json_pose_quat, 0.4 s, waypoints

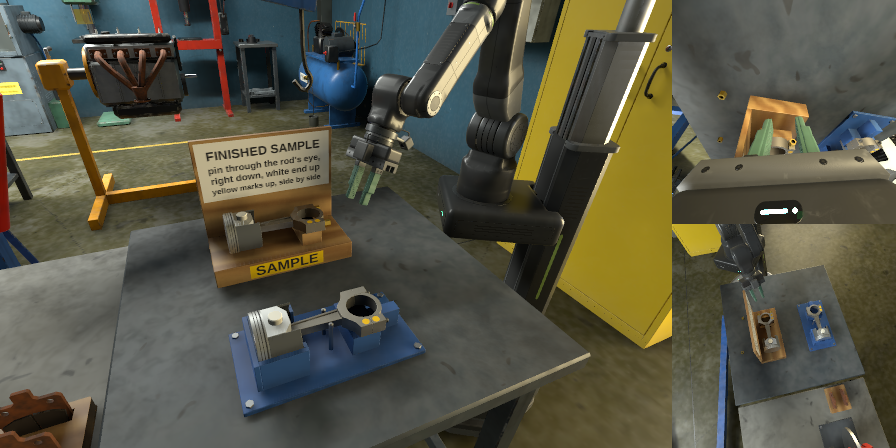R 401 295 106, 28 33 -90, -76 65 0, 32. Base. Camera 350 1003 465, 12 -85 -52, -99 -14 1
{"arm": {"position": [0.401, 0.295, 0.106], "rotation": [0.201, -0.405, 0.887, 0.093], "gripper": 0.032}, "base": [0.000, 0.000, 0.000]}

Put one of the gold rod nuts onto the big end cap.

{"arm": {"position": [0.442, 0.232, 0.090], "rotation": [0.194, -0.448, 0.867, 0.102]}}
